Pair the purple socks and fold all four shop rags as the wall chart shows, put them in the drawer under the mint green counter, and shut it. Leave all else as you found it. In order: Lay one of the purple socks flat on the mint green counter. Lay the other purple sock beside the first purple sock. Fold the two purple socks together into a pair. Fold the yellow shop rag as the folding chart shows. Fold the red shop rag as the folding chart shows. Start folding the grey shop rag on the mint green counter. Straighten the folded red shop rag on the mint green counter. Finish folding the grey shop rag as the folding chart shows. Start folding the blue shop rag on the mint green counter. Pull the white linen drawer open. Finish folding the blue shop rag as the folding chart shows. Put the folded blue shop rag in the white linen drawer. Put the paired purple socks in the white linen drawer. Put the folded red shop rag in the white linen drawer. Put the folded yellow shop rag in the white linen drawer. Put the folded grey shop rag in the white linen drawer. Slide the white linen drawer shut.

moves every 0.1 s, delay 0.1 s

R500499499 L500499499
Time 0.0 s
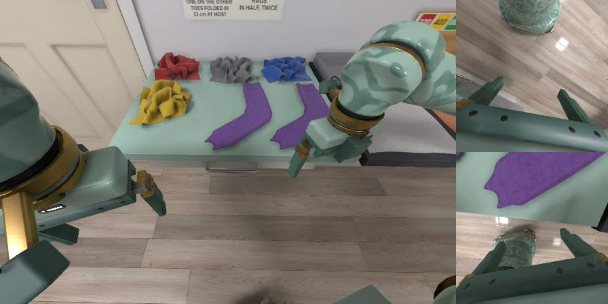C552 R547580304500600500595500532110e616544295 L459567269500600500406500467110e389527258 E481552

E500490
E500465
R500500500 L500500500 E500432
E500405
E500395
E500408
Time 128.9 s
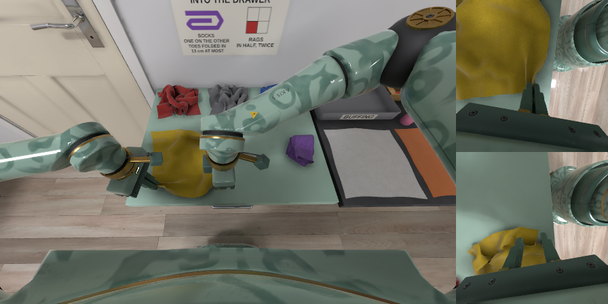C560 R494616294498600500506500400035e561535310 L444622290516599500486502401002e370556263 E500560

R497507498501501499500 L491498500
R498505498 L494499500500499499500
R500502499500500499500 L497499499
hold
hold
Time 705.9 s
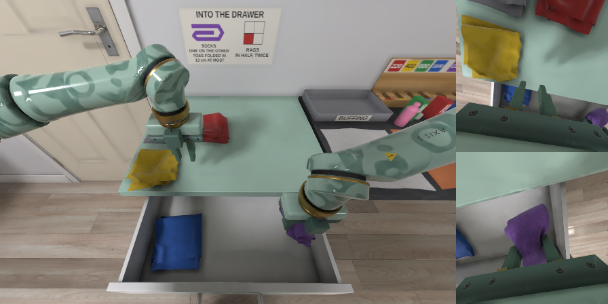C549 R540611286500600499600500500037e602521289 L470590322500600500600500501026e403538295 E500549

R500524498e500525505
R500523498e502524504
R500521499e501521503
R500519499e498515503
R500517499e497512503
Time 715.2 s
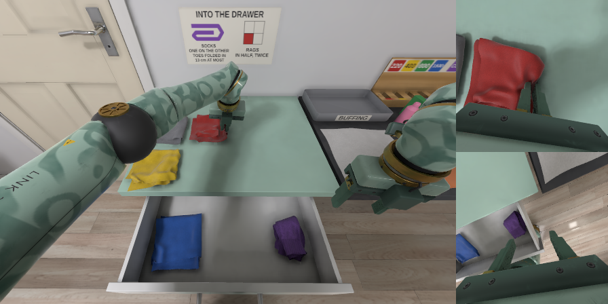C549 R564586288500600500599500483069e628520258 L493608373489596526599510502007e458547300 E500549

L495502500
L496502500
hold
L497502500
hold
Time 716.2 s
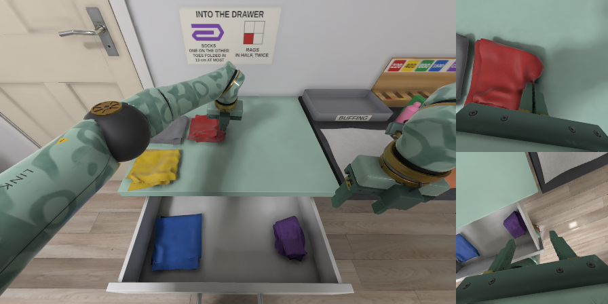C549 R564586288500600500599500483069e628520258 L492608373490596526599510501002e455547301 E500549

L502496499500502501500
L504496497499504501500
L507497496498507502500
L509498494498510503500
L511499493498512503500
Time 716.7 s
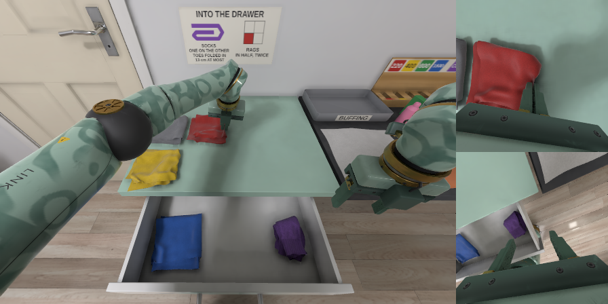C549 R564586288500600500599500483069e628520257 L494607372489596525599513494002e456546300 E500549

L511499491498512502500
L510499489498512502500
L510499487498513502500
L511500486497513502500
L511500485497514502500
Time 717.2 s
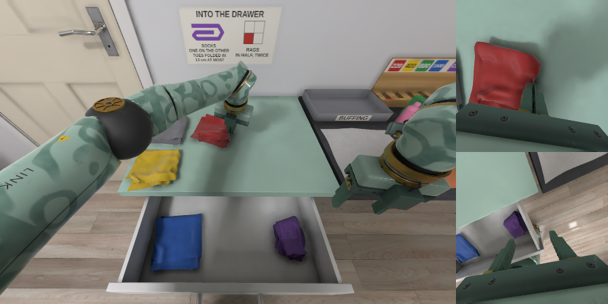C549 R564586288500600500599500483069e628520257 L499607367491597523594516471002e456545300 E500549

L510499484498514502500
L508499484498514502500
L507500484497514502500
L507500482497515502500
L506499482497515502500
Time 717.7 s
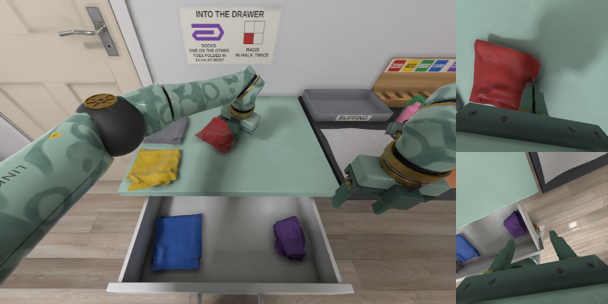C549 R564586288500600500599500483069e628520257 L504607359493598521583518447002e454544301 E500549

L505499482497515501500
L504499482496515501500
L502499482496514501500e491501501
L501499483497514501500
L501500484497513501500
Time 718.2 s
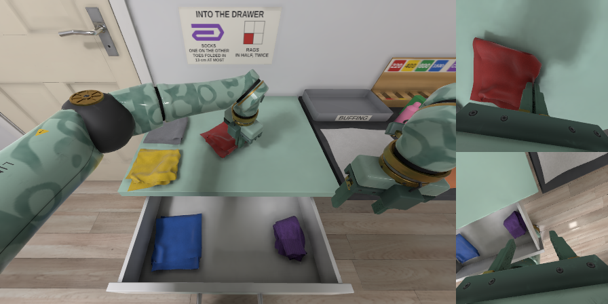C549 R564586288500600500599500483069e628520257 L506607350495598517566516426002e449543302 E500549

L500500485498512502500
L500500488498510501500
L500499491498507500500
L500499495499503500500
hold
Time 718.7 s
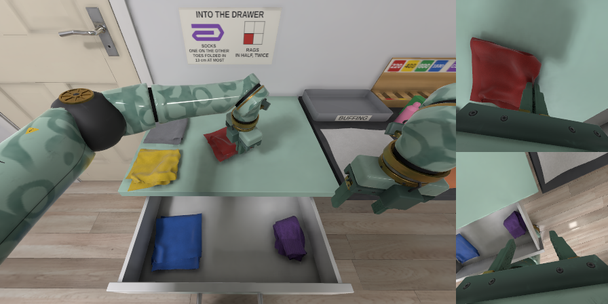C549 R564586288500600500599500483069e628520258 L507607344497599514551514415002e445543302 E500549

hold
hold
L499500495499503500500
L499500490499507500500
L498499486499511500500
L498499482499514501500
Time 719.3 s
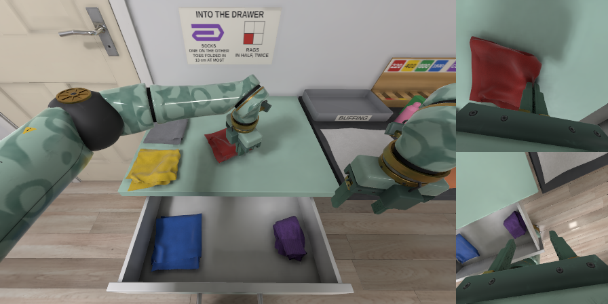C549 R564586288500600500599500483069e628520258 L507607342497599513547513413002e444542302 E500549

L497499481498515501500
L497500480498515500500
L495500479499514500500
L494500478499514501500
L494499478498514501500
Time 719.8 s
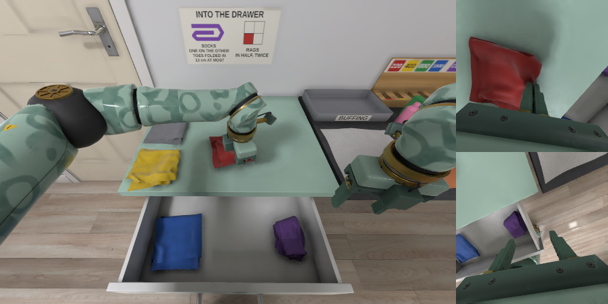C549 R564586288500600500599500483069e628520257 L505607332500599512523511403002e437541303 E500549

L495499477498514501500
L495500477498511501500
L495501476499508501500
L496501474499505501500
L497500473
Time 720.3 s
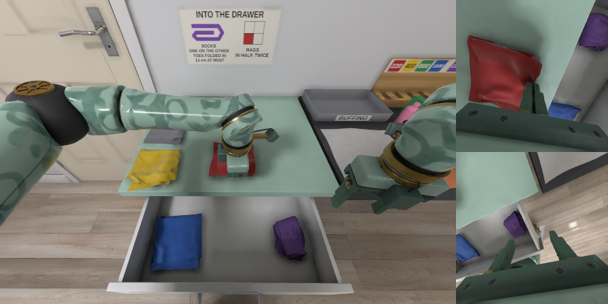C549 R564586288500600500599500483069e628520258 L503607321501600509502509400002e432540303 E500549

L498500473
L499501474
L499502474e500506500
L499504475
L499507475
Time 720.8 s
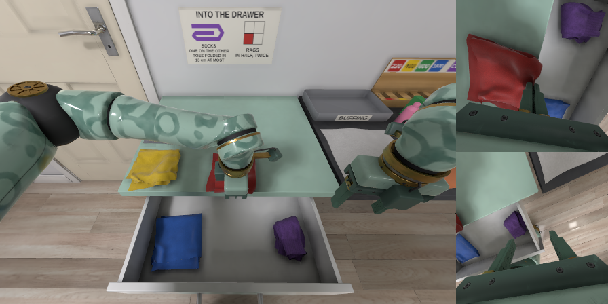C549 R564586288500600500599500483069e628520258 L502608307500600509500509400002e430540302 E500549

L500508476
L500510476500500501500
L500512477
L500514478
L500515479
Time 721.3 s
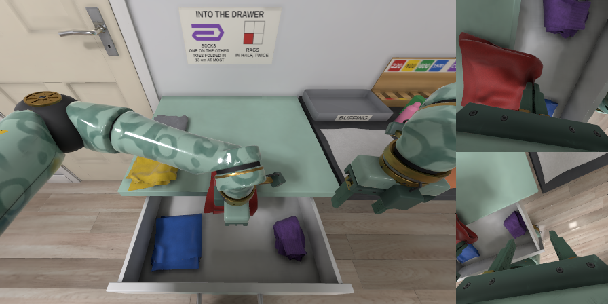C549 R564586288500600500599500483069e628520257 L502613295500600509500509400002e432544302 E500549

L500514481
L499512484499500500500
L499512485498500500500
L500511486498500500500
L500511487498500500500
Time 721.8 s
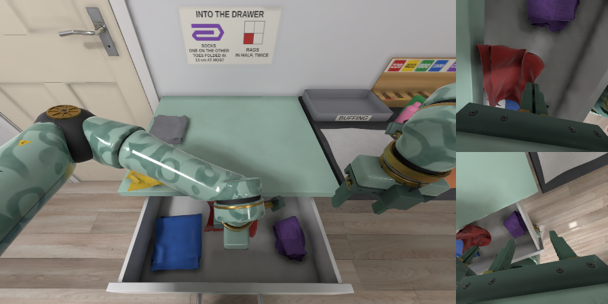C549 R564586288500600500599500483069e628520257 L502620285500600508500508400002e434550302 E500549

L500511488498500500500
L500511491498500500500
L500510492
L500510492498500500500
L500510493
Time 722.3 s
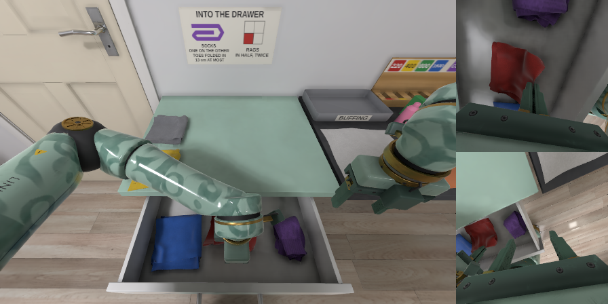C549 R564586288500600500599500483069e628520257 L502626280500600505500505400002e436555301 E500549

L500510494498500500500
L500509495
L500509496499500499500
L500508496499500499500
L499507497499500500500
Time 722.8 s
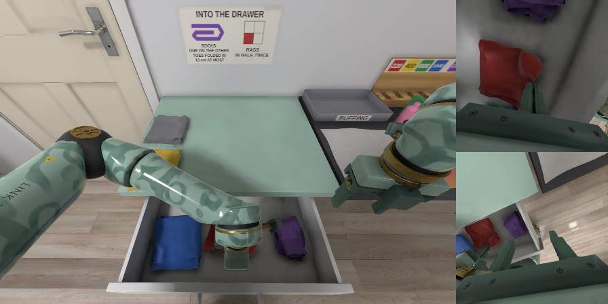C549 R564586288500600500599500483069e628520257 L502631277500600502500502400002e436559300 E500549

L500505498499500500500
hold
hold
hold
L500503499
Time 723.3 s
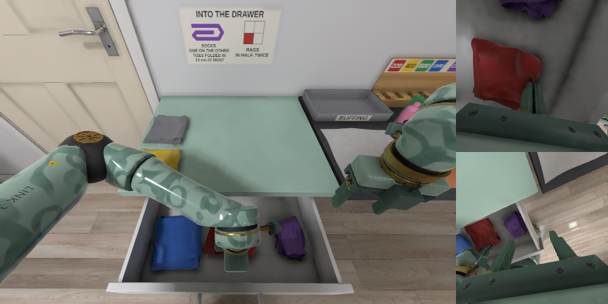C549 R564586288500600500599500483069e628520257 L502633276500600500500500400002e436561299 E500549

L500506499
L500507499
L499506499500500500507
hold
L500501500500500500507
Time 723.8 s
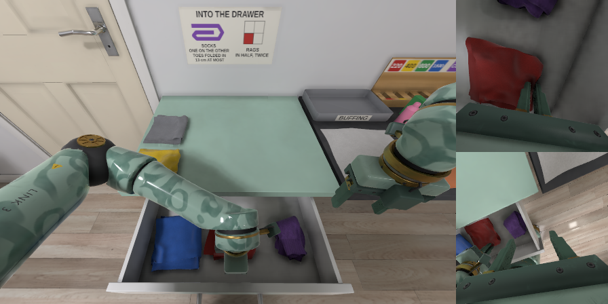C549 R564586288500600500599500483069e628520257 L502636276500600500500500400009e436562299 E500549

hold
L500500500500500500508
hold
L500499499
L500497499
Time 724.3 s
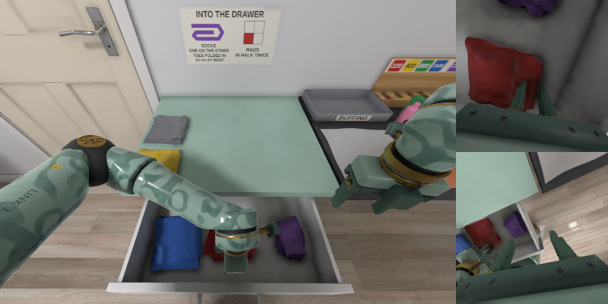C549 R564586288500600500599500483069e628520257 L502636276500600500500500400024e436563299 E500549

L500494499
L499490498
L499487498500500500503
L500484498
L500480498
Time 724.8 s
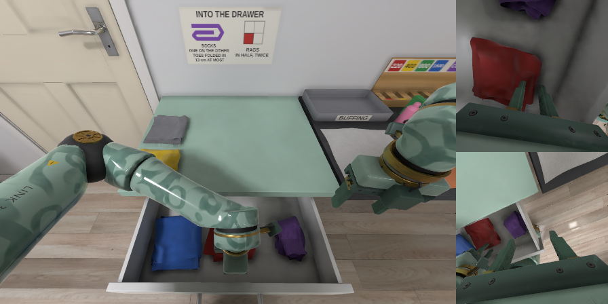C549 R564586288500600500599500483069e628520257 L502632275500600500500500400027e436560300 E500549

L499476498e499489503
L498476498
L499480499
L499484498
L499491498
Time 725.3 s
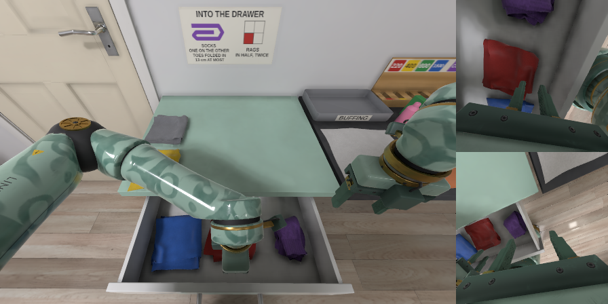C549 R564586288500600500599500483069e628520257 L502621274501600500501500400027e435555301 E500549

hold
hold
L500492501500499501500
L498482502500497500500
L496471503500494500500
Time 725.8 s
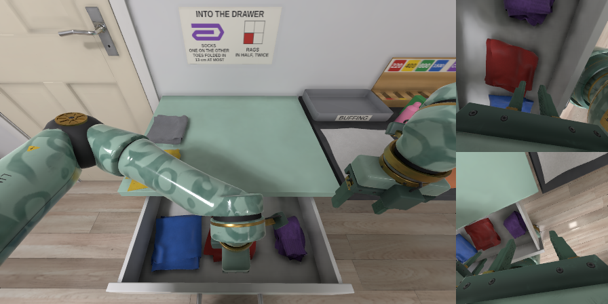C549 R564586288500600500599500483069e628520257 L502617275500600500502500400027e435552301 E500549

L495464505500491500500
L494465506500490500500
L493470507500490500500
L492478509500489501500
L490485510500488501500
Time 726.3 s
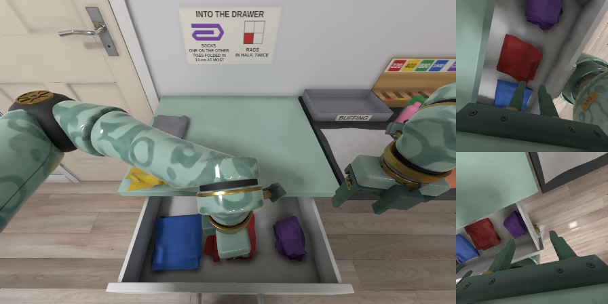C549 R564586288500600500599500483069e628520257 L498601278501600500518500402027e431543302 E500549

L489490512501487501500
L486491514501486501500
L484491516501484500500
L482491518501483500500
L481493519501483501500
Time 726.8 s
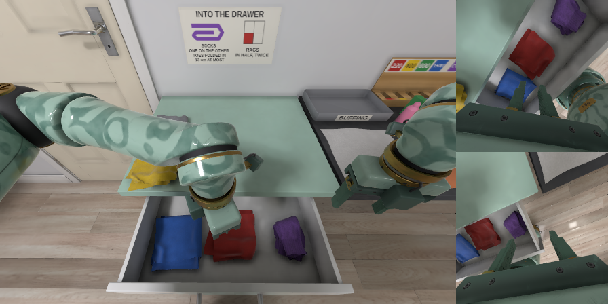C549 R564586288500600500599500483069e628520257 L491596285500600501543501410027e422540301 E500549

L481494520502483501500
L481495521502483501500
L480495521501482501500e481501493
L481496521501482501500
L482498520501483501500
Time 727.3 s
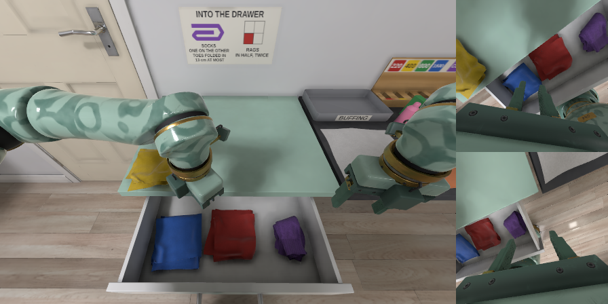C549 R564586288500600500599500483069e628520257 L481593296498600503569504428027e411539298 E500549

L482499520501484501500
L483500521501484501500
L482501522501483501500
L482501523501483501500
L481501524502483501500
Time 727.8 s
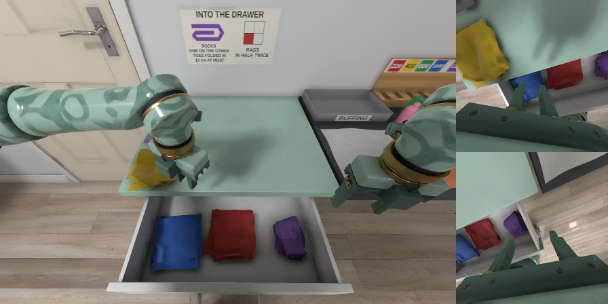C549 R564586288500600500599500483069e628520258 L472593307495600503587506452027e403539295 E500549

L482502524502483501500
L483502522501484501500
L484503521501485501500
L485503519501487501500
L487503518502489501500
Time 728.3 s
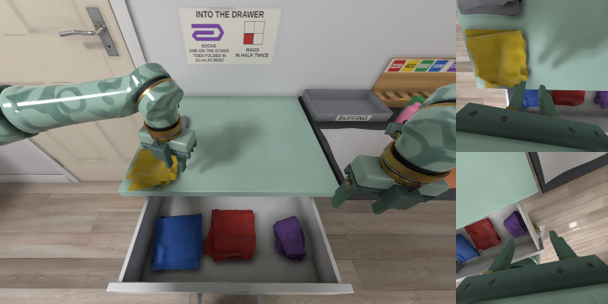C549 R564586288500600500599500483069e628520258 L463595319492600503597508479027e399540292 E500549

L489504516502490501500
L490505514501491501500
L491507513501491501500
L492508511501492501500
L494507509501495501500
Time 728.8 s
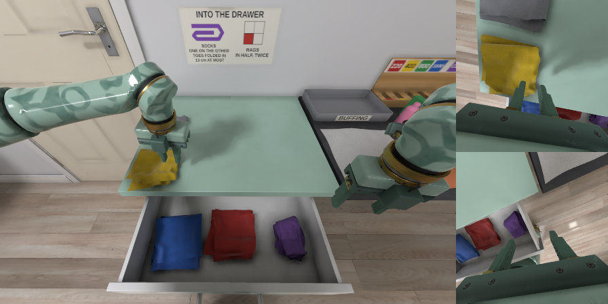C549 R564586288500600500599500483069e628520258 L457598327490599503599510496027e398541292 E500549

L496505506501497500500
L498502503500498500500
L499500500500499500500
hold
hold
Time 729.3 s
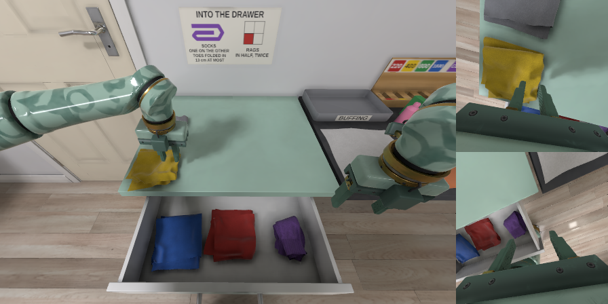C549 R564586288500600500599500483069e628520258 L455600329489599503599511501027e398542292 E500549

L501502500
L501506501
L501510501
L501513501
L501513501
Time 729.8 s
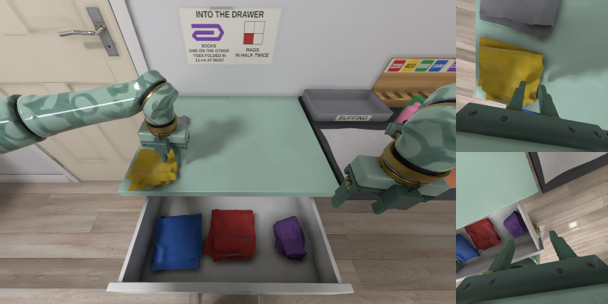C549 R564586288500600500599500483069e628520258 L456603330489599503599511501027e399544292 E500549

L501512501
L501510500
L501507500500500500497
L500504500500500500509
L500503499
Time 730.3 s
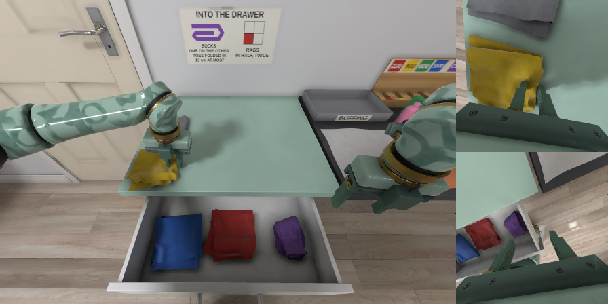C549 R564586288500600500599500483069e628520258 L456608330489599503599511500024e400547292 E500549

hold
hold
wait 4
L500501500
L500502500
hold
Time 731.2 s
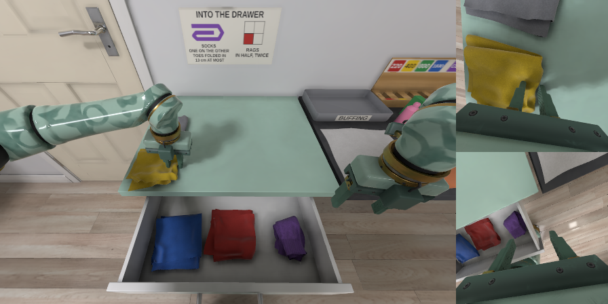C549 R564586288500600500599500483069e628520258 L456609330489599503599511500025e400548292 E500549

hold
L499502500500500500493
L498502500500500500490
L497502499
L497502499500500500493
L496502499
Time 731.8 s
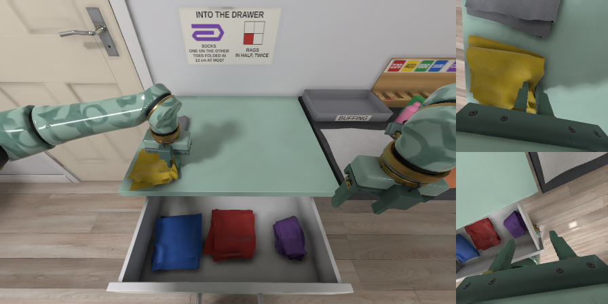C549 R564586288500600500599500483069e628520258 L456609330489599503599511500016e399548292 E500549

L496502500500500500497
L495502500
L495502500
L496502499
L497502499
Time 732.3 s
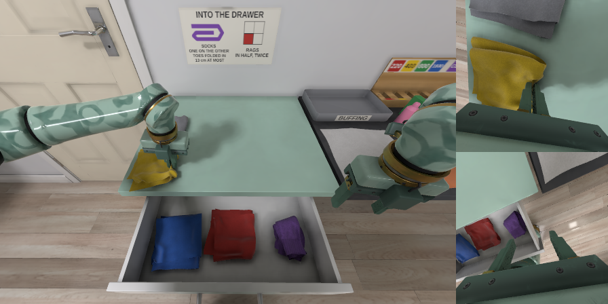C549 R564586288500600500599500483069e628520258 L454609330489599503599511500004e398548291 E500549

hold
hold
hold
L499500499
L500498499
L501496499
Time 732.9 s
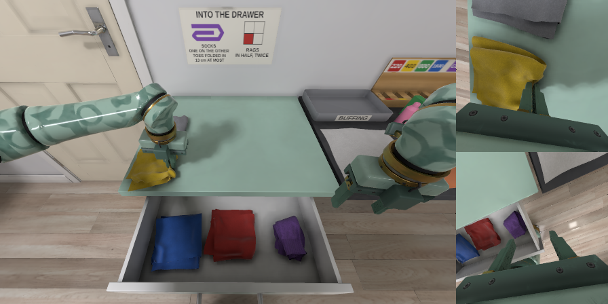C549 R564586288500600500599500483069e628520258 L454609330489599503599511501004e398547291 E500549

L503495500
L507496500
L511497500501499499500
L515498500501497498500
L519499501500496498500
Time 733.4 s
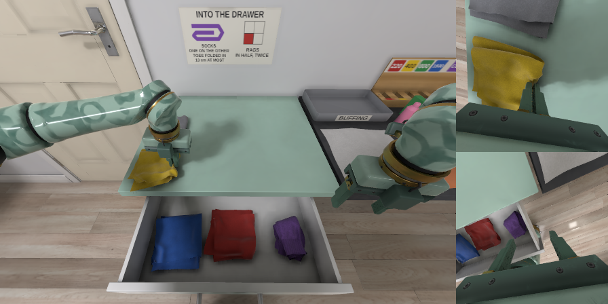C549 R564586288500600500599500483069e628520258 L457607330490599504600510502003e399547292 E500549

L521499503500495499500
L521499504501493499500
L521499506502491498500
L521500508503489498500
L520500510503488498500
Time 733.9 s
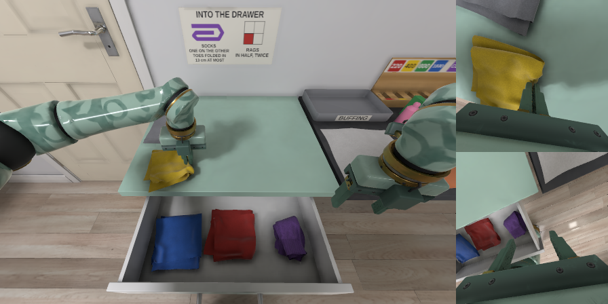C549 R564586288500600500599500483069e628520258 L468607333492600504599507514003e407548296 E500549

L520499512502487498500
L519499514502485497500
L518500515502485497500
L517500516502486498500
L517499516502487498500
